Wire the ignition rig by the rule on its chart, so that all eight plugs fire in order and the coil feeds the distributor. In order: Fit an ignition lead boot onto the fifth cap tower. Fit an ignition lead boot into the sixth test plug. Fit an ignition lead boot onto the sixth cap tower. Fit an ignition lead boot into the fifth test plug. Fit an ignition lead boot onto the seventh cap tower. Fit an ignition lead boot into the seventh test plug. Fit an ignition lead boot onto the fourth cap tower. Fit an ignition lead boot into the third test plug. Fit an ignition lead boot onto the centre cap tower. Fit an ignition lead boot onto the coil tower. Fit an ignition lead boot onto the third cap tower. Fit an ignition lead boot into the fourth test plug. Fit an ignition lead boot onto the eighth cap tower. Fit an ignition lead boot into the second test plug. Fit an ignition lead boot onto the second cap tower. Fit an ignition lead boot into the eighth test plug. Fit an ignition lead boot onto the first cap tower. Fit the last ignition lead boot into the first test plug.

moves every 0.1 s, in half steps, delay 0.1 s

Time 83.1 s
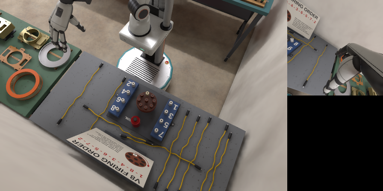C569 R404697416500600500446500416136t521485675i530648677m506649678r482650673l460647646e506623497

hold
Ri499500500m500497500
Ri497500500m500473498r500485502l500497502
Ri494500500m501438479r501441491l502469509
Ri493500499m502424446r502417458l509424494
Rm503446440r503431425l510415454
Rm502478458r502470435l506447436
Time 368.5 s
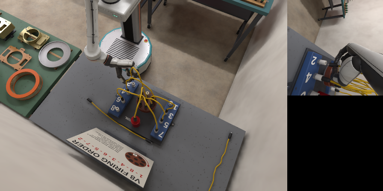C569 R484749377538569438586500552001t523550654i528580656m509564589r486561579l469560572e436649485

R517512499
R515514498
R513512498
R511506497
R511504497
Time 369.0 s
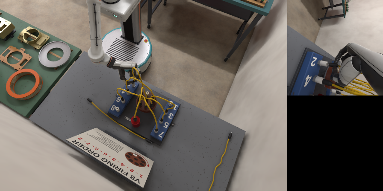C569 R488753375538569438586500552001t523550654i528580656m509564589r486561579l469560572e437651484

R507502498499500499500
R497502503494502489500
R490500508489502479500
R486500509485502475500
R486502509486502474500
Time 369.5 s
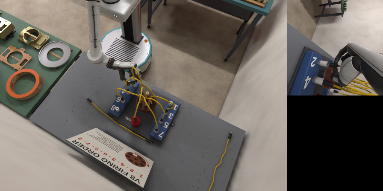C569 R489753375543561434586494551001t523550654i528580656m509564589r486561579l469560572e436652483

R486502509486500474500
R488502508486500477500
R492502506492500485500
R496502504497500494500
hold
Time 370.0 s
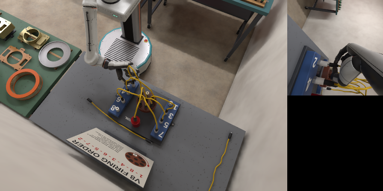C569 R487752376553546428584483551001t523550654i528580656m509564589r486561579l469560572e431656481

hold
hold
R499508501500500497500
R499514499503500494500
R499518499504500496500
R497520500504500496500
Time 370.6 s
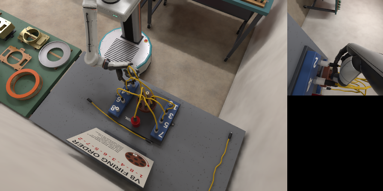C569 R486753375553545428584480550001t522551654i528581656m509564589r486561579l469560572e431659479

R499522501
R499520501
R499516501
hold
hold
R501508501
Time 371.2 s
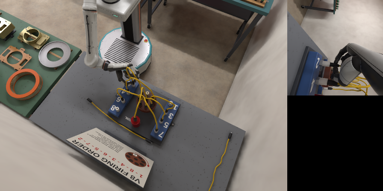C569 R486755375554545429584478550000t521552653i528581656m509564589r486561579l469560572e431660479

R501502501
R501500501
R501496501
hold
hold
hold
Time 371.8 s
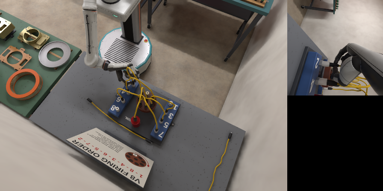C569 R487754375554545429584478550000t522551653i528581656m509564589r486561579l469560572e431660479

Rt504510496i500489495m500499504r500499502l501499502
R500498503t503500499i499500498m500497510r500499506l502497507
Rt502493501i498508500m499500511r500497510l501498507
Rt503493502i498509501m500498511r500498507l500498505
Rt502494501i498509501m500500508l500499502
R500496503i499503500r500500503l500500502
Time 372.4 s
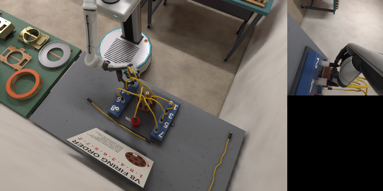C569 R487754375554545429584478550008t524545654i526587656m509563601r486558589l469557580e431660479

Rt499500500r500500504l500500502
Rt499501500i500499500l500500502
Rr500499502l500500502
R499498504r500499502l501500502
Ri500499500m499500500
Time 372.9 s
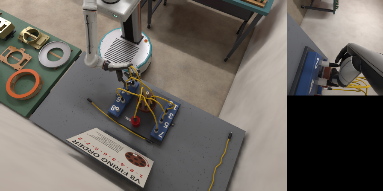C569 R487754375554545429584478550012t524544655i525591656m509562605r486558593l469557583e431660479

R497496506l501499501
R492496515r500500501
R484494526
R472488545r500501500
R459480560503498500500t500498500i499501500r500500499
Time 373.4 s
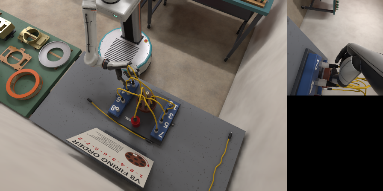C569 R485754378554545429584478550011t524544655i525590656m508562605r486557595l470556584e430657480

R438474571511490502500
R418474572522482509500
R400482566532476516500
R392490556536474522500
R386496545537474528500
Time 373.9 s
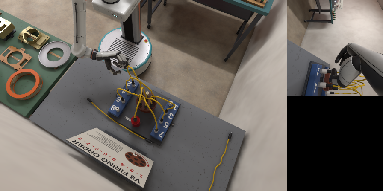C569 R464749398558560445579475557013t524542655i524591656m508562605r486557594l470556584e419648488

R384500538535474532500
R385504534534474537500
R385506531533474541500
R387508529532476548500
R385510528531480550500
